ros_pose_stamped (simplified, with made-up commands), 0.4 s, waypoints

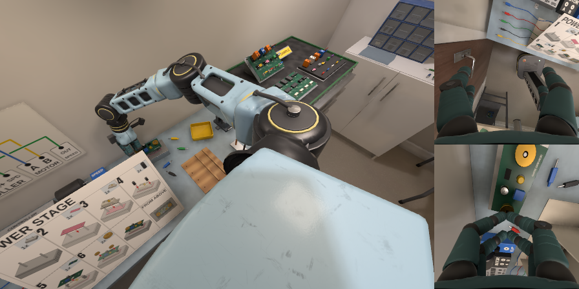R 580 -200 908, 2 14 -99, -99 14 0, 0, tips 18 -7 129, 19 6 128, -19 7 128, -19 -6 129. L 412 411 1268, 0 0 -100, 0 -100 0, 112, tips 19 66 131, 19 -66 131, -19 -66 131, -19 66 131. Base. Head -60 56. Camera 90 -61 1495, 28 -49 -83, -86 -50 0
right_pose: {position: {x: 0.5803, y: -0.1997, z: 0.9079}, orientation: {x: -0.655, y: 0.752, z: 0.045, w: 0.054}}
right_gripper: {position: 0.0000}
right_thumb: {thumb_x: 0.0185, thumb_y: -0.0072, thumb_z: 0.1290}
right_index: {index_x: 0.0186, index_y: 0.0062, index_z: 0.1282}
right_middle: {middle_x: -0.0186, middle_y: 0.0071, middle_z: 0.1285}
right_ring: {ring_x: -0.0186, ring_y: -0.0055, ring_z: 0.1286}
left_pose: {position: {x: 0.4117, y: 0.4107, z: 1.2685}, orientation: {x: 1.000, y: 0.000, z: -0.001, w: 0.001}}
left_gripper: {position: 0.1117}
left_thumb: {thumb_x: 0.0186, thumb_y: 0.0661, thumb_z: 0.1310}
left_index: {index_x: 0.0186, index_y: -0.0661, index_z: 0.1310}
left_middle: {middle_x: -0.0186, middle_y: -0.0661, middle_z: 0.1310}
left_ring: {ring_x: -0.0186, ring_y: 0.0661, ring_z: 0.1310}
base: {forward: 0.0000, left: 0.0000, turn_left: 0.000}
head: {pan: -1.045, tilt: 0.974}

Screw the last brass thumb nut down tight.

right_pose: {position: {x: 0.5812, y: -0.1999, z: 0.9013}, orientation: {x: -0.635, y: 0.770, z: 0.044, w: 0.054}}
right_gripper: {position: 0.0094}
right_thumb: {thumb_x: 0.0184, thumb_y: -0.0129, thumb_z: 0.1313}
right_index: {index_x: 0.0186, index_y: 0.0129, index_z: 0.1310}
right_middle: {middle_x: -0.0186, middle_y: 0.0130, middle_z: 0.1309}
right_ring: {ring_x: -0.0186, ring_y: -0.0129, ring_z: 0.1310}
left_pose: {position: {x: 0.4118, y: 0.4108, z: 1.2684}, orientation: {x: 1.000, y: 0.000, z: -0.001, w: 0.000}}
